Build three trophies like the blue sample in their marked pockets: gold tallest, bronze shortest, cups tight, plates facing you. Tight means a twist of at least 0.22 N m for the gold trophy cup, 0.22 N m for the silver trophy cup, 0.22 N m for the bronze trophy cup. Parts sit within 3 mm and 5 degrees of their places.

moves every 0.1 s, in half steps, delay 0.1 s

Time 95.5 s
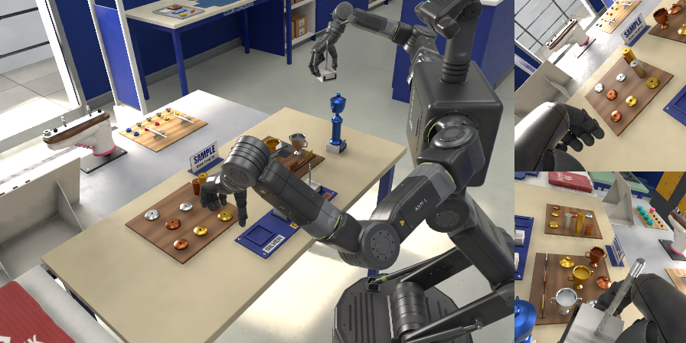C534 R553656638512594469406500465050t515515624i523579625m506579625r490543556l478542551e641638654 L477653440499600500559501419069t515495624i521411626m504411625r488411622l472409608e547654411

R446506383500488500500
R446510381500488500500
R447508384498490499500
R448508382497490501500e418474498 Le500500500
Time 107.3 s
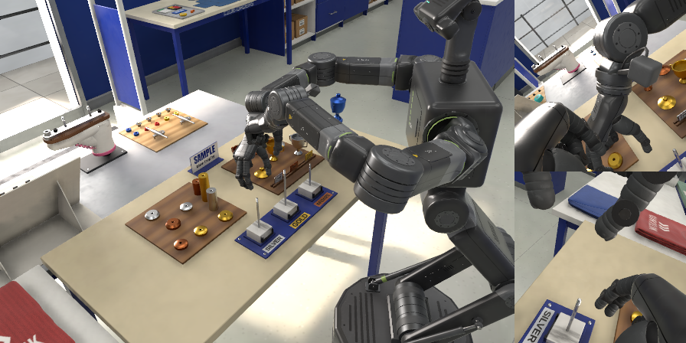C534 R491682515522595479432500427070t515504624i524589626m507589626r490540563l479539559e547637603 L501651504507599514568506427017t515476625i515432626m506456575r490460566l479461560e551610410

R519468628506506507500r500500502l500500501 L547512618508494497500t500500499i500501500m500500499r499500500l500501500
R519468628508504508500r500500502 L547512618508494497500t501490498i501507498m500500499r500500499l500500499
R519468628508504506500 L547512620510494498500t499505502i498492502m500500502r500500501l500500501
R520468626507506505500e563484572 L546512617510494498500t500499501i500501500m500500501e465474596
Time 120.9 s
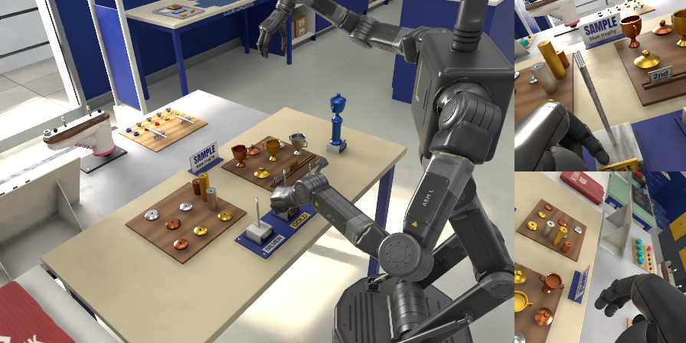C534 R507634636500600500419500441069t515505624i523589626m507588626r490540566l479539560e591625647 L513714513514594532585505448000t515464624i516443625m507455566r490458559l478459553e571673419

Lm500500502r500502503
Lm500500502r500500502l500500502
L501494498r500500502l500500501
L501488498m500501501r500500501
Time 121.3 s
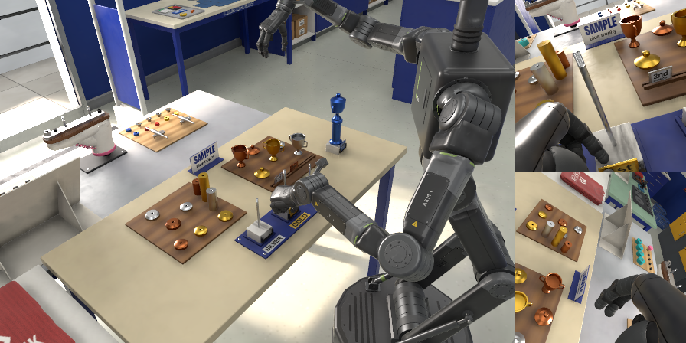C534 R507634636500600500419500441069t515505624i523589626m507588626r490540566l479539560e591625647 L513714513514594532585505448001t515464624i516442625m507455568r490460562l478461556e571673419

L501470498t500501500m500500502r500500502l501500501
L501450498i500499500r500500502l501500502
L501424498m500500502r500500502
L503404497501500498500m500500502r500500502l500500502
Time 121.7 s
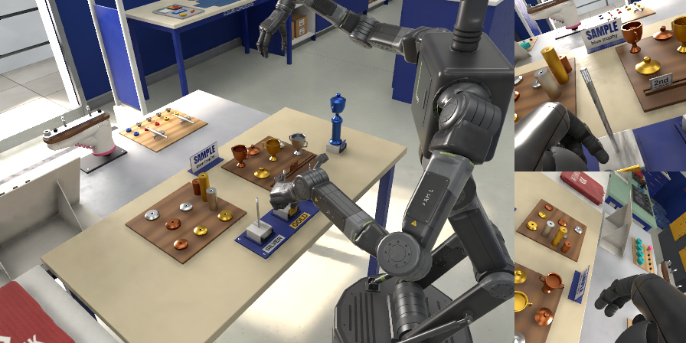C534 R507634636500600500419500441069t515505624i523589626m507588626r490540566l479539560e591625647 L513709513514594532585505448002t515465624i516442625m507455570r490459564l479461558e570672419

L503390497
L503388499m500500502
L500390504
L497392512t500502500i499498500
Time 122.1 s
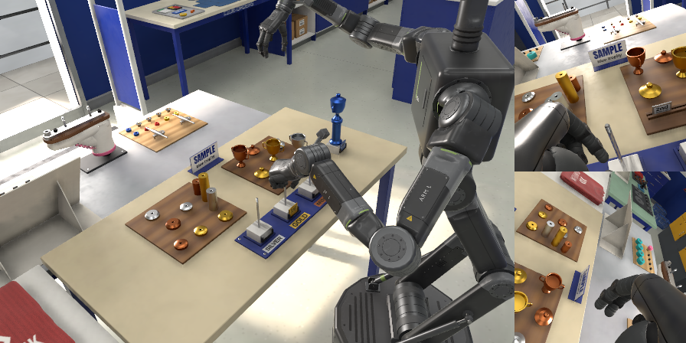C534 R507634636500600500419500441069t515505624i523589626m507588626r490540566l479539560e591625647 L513688513514593532586505448002t515465624i516441625m507455572r490459566l478461559e563666418

L492428540499506497500t500507500i499493500m500501501
L485486576495512491500
L480540598492514488500
L478568602493514491500
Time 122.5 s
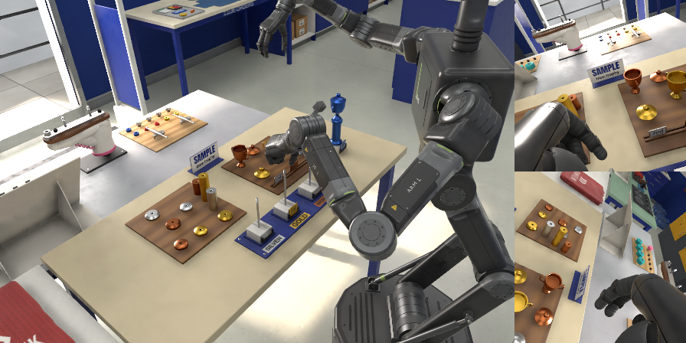C534 R508634636500600500419500441069t515505624i523589626m507588626r490540566l479539560e591625647 L511674521518594530583502445010t515470624i515436625m507456574r490459566l478461559e552662427

L479584600493514491500
L481590596492512492500
L481588594494512493500
L481588594494512493500
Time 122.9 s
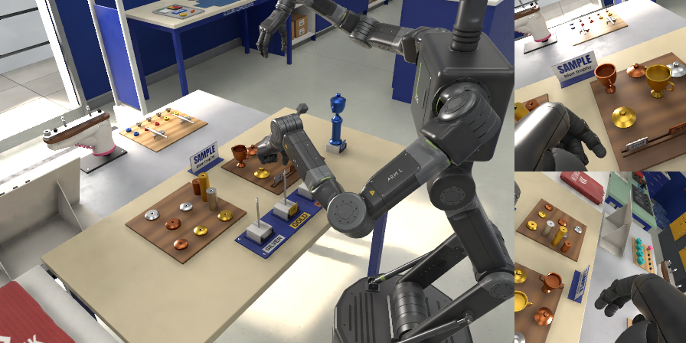C534 R507634637500600500419500441069t515505624i523589626m507588626r490540566l479539560e591625647 L507690542528593522577491437012t515472624i515434625m507456574r490459566l478461559e546666448

L482580577495510496500
L488570554497506497500
L495548526498502499500
L499522508
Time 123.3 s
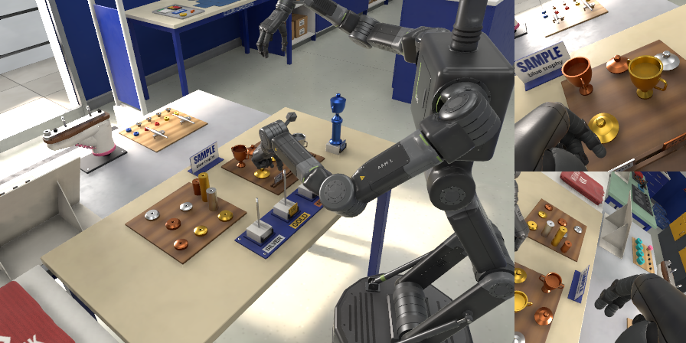C534 R507634637500600500419500441069t515505624i523589626m507588626r490540566l479539560e591625647 L504707559535592516571485432012t515472624i515434625m507456574r490459566l478461559e545667467

hold
hold
L502500496i500499500
L502514494500498500500t500495500i500503500
